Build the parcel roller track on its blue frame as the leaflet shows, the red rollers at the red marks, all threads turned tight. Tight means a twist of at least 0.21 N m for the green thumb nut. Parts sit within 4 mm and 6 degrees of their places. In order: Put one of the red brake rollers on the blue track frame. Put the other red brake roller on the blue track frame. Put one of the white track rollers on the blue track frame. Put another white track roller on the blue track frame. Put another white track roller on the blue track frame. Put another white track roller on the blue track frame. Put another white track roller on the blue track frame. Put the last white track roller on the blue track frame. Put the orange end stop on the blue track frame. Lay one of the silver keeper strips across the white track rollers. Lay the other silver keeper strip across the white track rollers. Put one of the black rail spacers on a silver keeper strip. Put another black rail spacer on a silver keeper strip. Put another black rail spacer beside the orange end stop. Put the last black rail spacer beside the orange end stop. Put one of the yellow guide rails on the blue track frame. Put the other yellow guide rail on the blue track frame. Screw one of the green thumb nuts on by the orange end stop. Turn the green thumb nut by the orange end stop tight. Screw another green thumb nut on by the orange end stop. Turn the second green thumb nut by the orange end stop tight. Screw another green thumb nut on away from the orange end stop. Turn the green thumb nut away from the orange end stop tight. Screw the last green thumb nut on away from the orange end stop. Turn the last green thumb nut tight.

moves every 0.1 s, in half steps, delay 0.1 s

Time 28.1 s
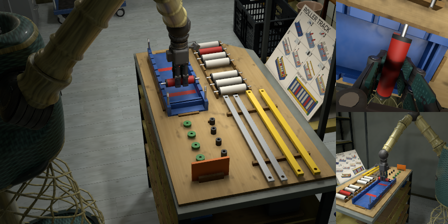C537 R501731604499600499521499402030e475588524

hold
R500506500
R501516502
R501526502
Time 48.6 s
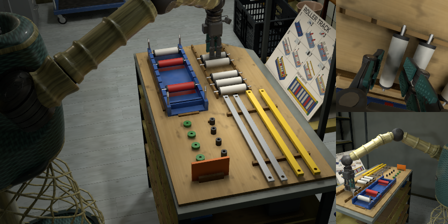C537 R538740670500600499521499402041e487633573

R500526500
hold
R498502501
R498500501500500500460
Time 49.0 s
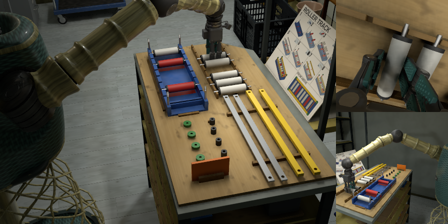C537 R538744670500600499521499402041e487635574

R500500500500500500460
R500500500500500500460
hold
hold
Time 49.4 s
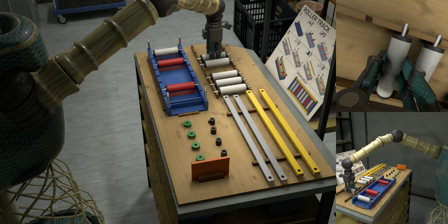C537 R538744670500600499521499402030e487635574

hold
R498488501
R498476501e502492495
R498460501
R495450498
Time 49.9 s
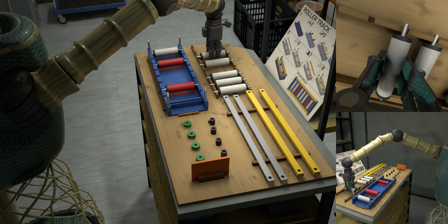C537 R537739670500600499521499402030e487633572

R477450496
R455458496
R428468491
R408474489e475440484
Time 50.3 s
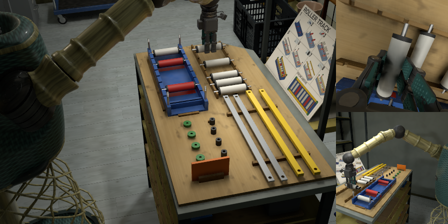C537 R531731669500600499521499402030e484626571

R397482488
R393488490
R393496490
R395500489e463458499
